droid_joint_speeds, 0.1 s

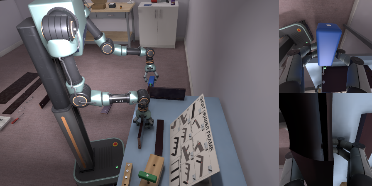R joints -5 0 88 0 -83 19, 380 -235 859, -1 0 -100, 95 -32 0, 9, tips 0 -15 128, 12 12 130, -12 12 130. L joints 22 2 57 17 -79 157, 525 196 885, 1 -26 -97, 95 -31 9, 35, tips 0 27 145, 12 -25 145, -12 -25 146. Torso joints 935. Base. Camera 269 -948 1693, 10 78 -62, 99 -17 -4

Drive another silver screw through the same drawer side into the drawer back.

[0.00, -0.01, 0.00, -0.01, 0.00, 0.00, 1.00, 0.000, 0.000, 0.000, 0.000, 0.000, 0.000, 0.000, 0.000, 0.000, 0.07, 0.06, -0.13, 0.06, 0.05, -0.06, 0.84, 0.000, 0.000, 0.000, 0.000, 0.000, 0.000, 0.000, 0.000, 0.000, 0.000, 0.000, 0.000, 0.00]
